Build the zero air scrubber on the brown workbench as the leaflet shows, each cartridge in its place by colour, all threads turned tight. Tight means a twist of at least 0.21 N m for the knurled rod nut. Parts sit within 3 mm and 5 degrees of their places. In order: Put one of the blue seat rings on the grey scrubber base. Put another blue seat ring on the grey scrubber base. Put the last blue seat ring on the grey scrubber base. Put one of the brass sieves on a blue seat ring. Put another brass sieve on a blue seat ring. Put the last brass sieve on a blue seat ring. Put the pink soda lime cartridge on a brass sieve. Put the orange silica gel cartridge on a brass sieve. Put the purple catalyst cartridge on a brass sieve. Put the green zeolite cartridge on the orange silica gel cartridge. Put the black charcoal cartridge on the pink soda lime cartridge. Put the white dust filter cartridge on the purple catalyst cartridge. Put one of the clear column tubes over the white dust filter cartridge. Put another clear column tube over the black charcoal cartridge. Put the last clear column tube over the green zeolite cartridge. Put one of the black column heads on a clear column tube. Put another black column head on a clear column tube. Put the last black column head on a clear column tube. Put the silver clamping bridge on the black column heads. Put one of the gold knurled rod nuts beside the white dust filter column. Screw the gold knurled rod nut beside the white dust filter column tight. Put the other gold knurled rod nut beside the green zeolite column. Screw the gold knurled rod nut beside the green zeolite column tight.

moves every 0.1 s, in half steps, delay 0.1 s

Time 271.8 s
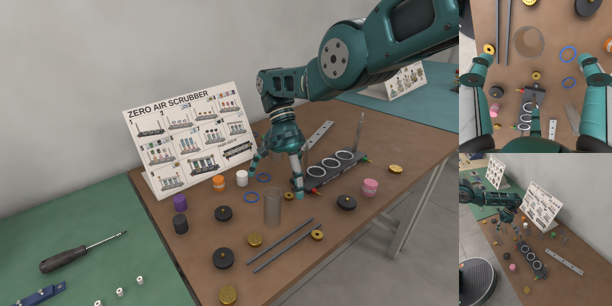C532 R529606382500600500469500595148t500416653i573542653m427542653e546523342

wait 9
R500500500501502497500
R499498503509510482500t500506500i495497500m505497500
R497492504516522469500t500512500i490494500m510494500
R498488505511538478500t500511500i490494500m510494500
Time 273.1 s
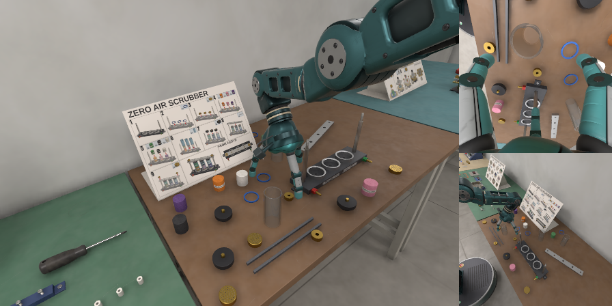C532 R529605383509600504474498597143t500420653i569540653m431540653e544523342

R503484510504550495500t500508500i491495500m509495500
R507482514496556513500t500506500i491495500m509495500
R506484512491558522500t500505500i491495500m509495500
R505488509492558520500t500506500i491495500m509495500
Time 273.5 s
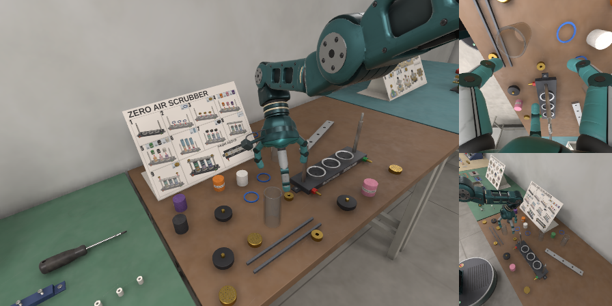C532 R530602385511599501512498599116t500432653i557533653m443533653e546521343

R500492504494556514500t500507500i491495500m509495500
R495496498499552507500t500508500i490494500m510494500
R491500491503550501500t500508500i490494500m510494500
R492502484506552499500t500508499i490494497m510494497
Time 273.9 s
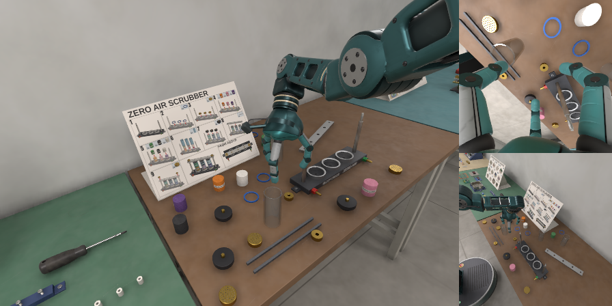C532 R529600385501600496551503586092t500441653i545526653m455526653e553526342

R494500479510556502500t500508500i490494492m510494492
R495500473506556504500t500508500i490494488m510494488
R495498473501552502500t500510497i496497493m504497493
R495498478500544500500t500512491i496498493m504498493
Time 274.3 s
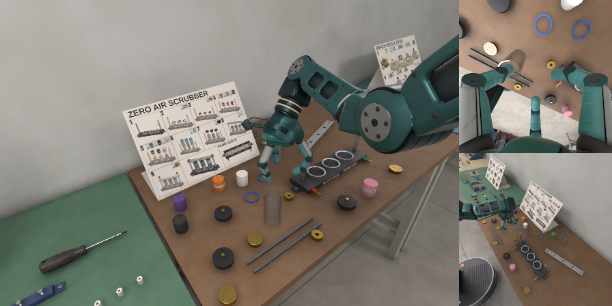C532 R527600380500600500584500554063t500453652i531518642m469518642e559543326

R494498479500540500500t500511489i497498495m503498495
R493500474500544500500t500507492
R493498470500550500500t500504495
R493498470500546500500t500502496
